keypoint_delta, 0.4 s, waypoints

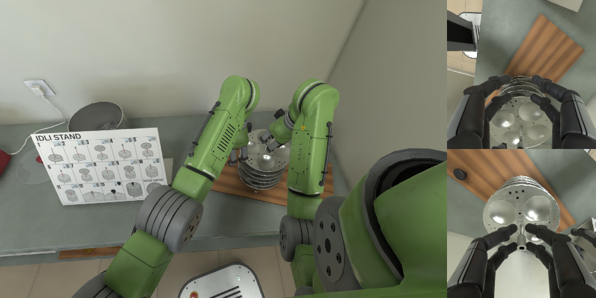R 162 560 415, -16 96 25, -84 0 -54, 12, tips 18 -14 146, 18 14 147, -18 14 147, -18 -15 147. L 30 586 385, -3 100 -1, -33 0 94, 33, tips 18 25 147, 18 -25 147, -18 -25 147, -18 24 146. Base. Camera 812, 0 82 57, 100 0 0

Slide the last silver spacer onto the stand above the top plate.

R500520500497500498504500503t500500500i500500500m500493498r500507498 L500500500501500495498500504t500500500i500500500m500500500r500500500 B500500500
